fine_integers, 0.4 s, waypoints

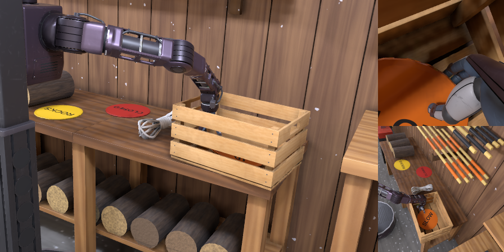R 503 -444 72, 18 -63 -76, -21 72 -65, 25, tips 11 23 104, 19 62 105, 2 60 106, -11 67 103, -24 80 90. Camera -830 -994 615, 85 42 -32, 47 -88 7
50265,-44386,7174,-4078,28256,-10539,2493,1091,2326,10359,1921,6192,10532,245,5966,10618,-1072,6728,10265,-2390,8015,8967

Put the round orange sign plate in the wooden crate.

50094,-43877,6128,-4204,29099,-8549,7934,1191,-474,10459,1760,8663,10421,400,8673,10415,-1072,8328,10265,-2385,8743,8572
